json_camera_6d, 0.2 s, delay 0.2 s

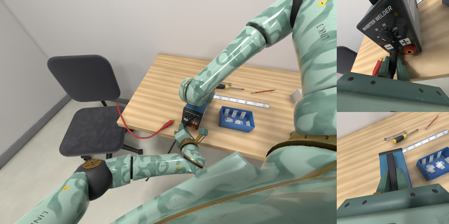R 150 -83 566, 35 -11 93, 88 37 -29, 20. L 72 76 601, -5 -44 90, 62 69 37, 20. Camera 1406, 0 -61 -79
{"right": {"position": [0.150, -0.083, 0.566], "rotation": [0.318, -0.922, -0.223, 0.882, 0.373, -0.287], "gripper": 0.020}, "left": {"position": [0.072, 0.076, 0.601], "rotation": [0.780, -0.579, -0.240, 0.625, 0.690, 0.366], "gripper": 0.020}}

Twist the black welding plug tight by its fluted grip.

{"right": {"position": [0.150, -0.084, 0.563], "rotation": [0.315, -0.922, -0.226, 0.885, 0.371, -0.282], "gripper": 0.000}, "left": {"position": [0.072, 0.076, 0.600], "rotation": [0.779, -0.577, -0.244, 0.625, 0.687, 0.372], "gripper": 0.036}}
